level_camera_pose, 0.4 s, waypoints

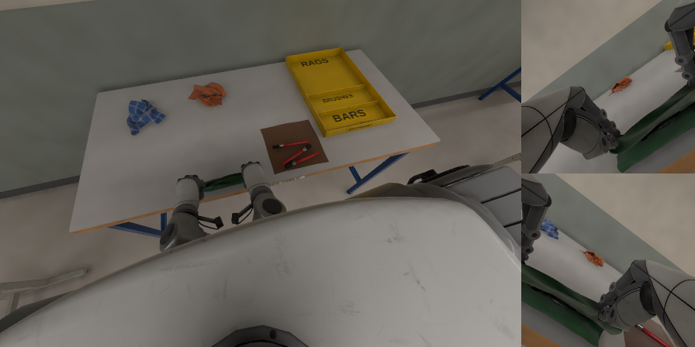R -46 574 270, -14 90 42, -22 -44 87, 0, tips 17 43 135, 26 53 135, 6 52 135, -11 47 60. L -212 575 229, -7 90 43, 22 44 -87, 0, tips 17 -42 134, 26 -52 135, 6 -50 134, -11 -47 60. Base. Camera 1462, 0 90 44, 100 0 0
R488643318486590542478456587000t500500500i500500500m500500500r500500500 L447644307493590543522544413000t500500500i500500500m500500500r500500500 B500500500

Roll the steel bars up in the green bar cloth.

R489644317486590542478456587000t506543476i492478488m498481488r500499500 L447644306t506457476i492522489m498516489r500501500
